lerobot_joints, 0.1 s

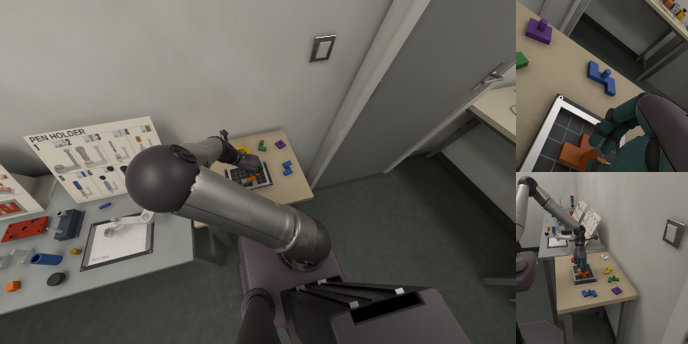R joints -68 48 -49 109 0 57 118, 416 76 53, -1 -6 -100, -9 -99 6, 11, tips 15 33 124, 24 59 125, 5 59 125, -10 43 56, -22 42 51. Torso joints 643. Camera 8 141 714, 51 -12 -85, -22 -98 0
{"j1.pos": -67.9, "j2.pos": 48.3, "j3.pos": -49.3, "j4.pos": 109.3, "j5.pos": -0.3, "j6.pos": 56.7, "j7.pos": 118.5, "grip.pos": 12, "thumb_x.pos": 14.9, "thumb_y.pos": 33.3, "thumb_z.pos": 123.6, "index_x.pos": 24.3, "index_y.pos": 59.4, "index_z.pos": 125.1, "middle_x.pos": 5.4, "middle_y.pos": 59.4, "middle_z.pos": 124.7, "ring_x.pos": -10.2, "ring_y.pos": 43.1, "ring_z.pos": 55.8, "little_x.pos": -21.9, "little_y.pos": 41.6, "little_z.pos": 50.9, "t1.pos": 643.4}

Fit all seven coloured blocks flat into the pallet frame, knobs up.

{"j1.pos": -66.2, "j2.pos": 44.8, "j3.pos": -51.2, "j4.pos": 110.3, "j5.pos": -3.4, "j6.pos": 54.1, "j7.pos": 113.6, "grip.pos": 25, "thumb_x.pos": 14.8, "thumb_y.pos": 27.4, "thumb_z.pos": 124.1, "index_x.pos": 24.2, "index_y.pos": 67.1, "index_z.pos": 125.5, "middle_x.pos": 5.4, "middle_y.pos": 66.1, "middle_z.pos": 124.6, "ring_x.pos": -10.2, "ring_y.pos": 41.5, "ring_z.pos": 59.9, "little_x.pos": -21.4, "little_y.pos": 40.1, "little_z.pos": 53.9, "t1.pos": 643.4}
